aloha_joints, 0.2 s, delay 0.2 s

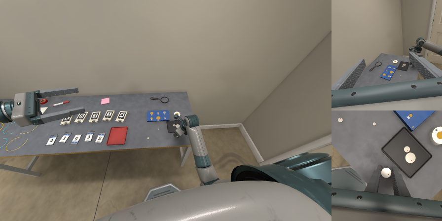R joints 1 1 0 117 10 -101 154, 492 -200 44, 27 16 -95, 49 -87 0, 29. L joints 19 47 7 118 109 -71 142, 542 256 470, 35 -90 -26, -93 -36 -3, 128. Torso joints 927. Camera 127 -18 798, 62 -16 -77, -25 -97 0
[0.323, 0.822, 0.123, 2.062, 1.894, -1.242, 2.480, 1.00, 0.010, 0.012, -0.004, 2.039, 0.172, -1.767, 2.691, 0.23, 0.927]

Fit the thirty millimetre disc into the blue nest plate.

[0.322, 0.823, 0.124, 2.063, 1.894, -1.242, 2.481, 1.00, 0.203, -0.037, -0.062, 1.799, 0.174, -1.660, 2.671, 0.18, 0.927]
